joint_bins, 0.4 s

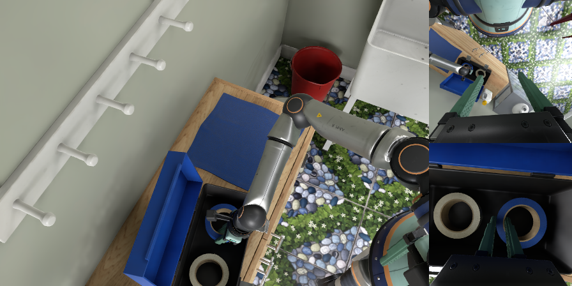R joints 58 62 -89 105 45 -66 -89, 439 -346 49, 29 -19 -94, -57 -82 -1, 19. L joints 160 0 -110 64 -20 108 -117, 284 -20 615, 0 0 -100, 0 100 0, 80. Torso joints 434. Camera 568 -1 1208, -16 -48 -86, -95 33 -1

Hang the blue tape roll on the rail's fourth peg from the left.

152 151 145 171 140 89 127 0 128 128 128 128 128 128 128 255 128
